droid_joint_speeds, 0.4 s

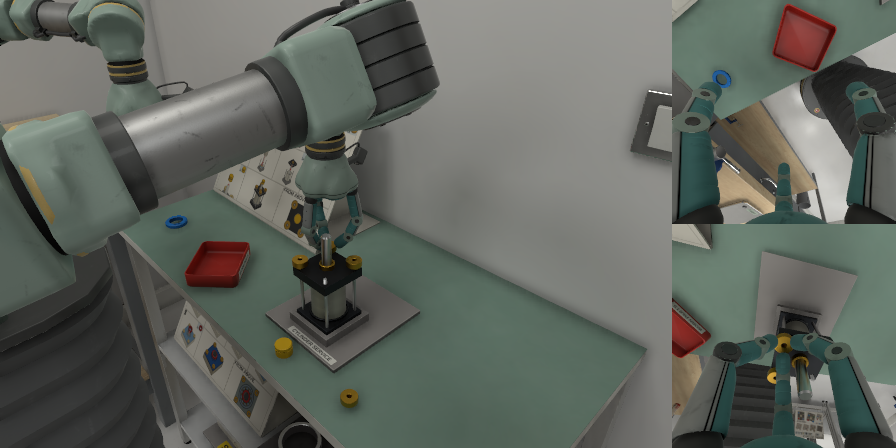R joints 102 16 -116 84 -98 82 -30, 542 -70 142, -1 0 -100, -36 -93 0, 16, tips 0 -17 147, 14 9 147, -13 6 145. L joints 105 54 -100 122 -115 106 -57, 410 254 223, 0 0 -100, 0 -100 0, 142, tips 0 82 147, 71 -41 147, -71 -41 147. Torso joints 386. Base. Camera 81 -571 566, 60 63 -50, 71 -70 -3

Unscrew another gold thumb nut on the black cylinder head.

[0.01, 0.01, 0.06, 0.00, -0.02, 0.09, 1.09, 0.87, 0.000, 0.000, 0.000, 0.000, 0.000, 0.000, -0.001, -0.001, -0.001, 0.00, 0.01, 0.00, 0.02, 0.00, 0.00, 0.01, 0.00, 0.000, 0.000, 0.000, 0.000, 0.000, 0.000, 0.000, 0.000, 0.000, 0.000, 0.000, 0.000, 0.000]
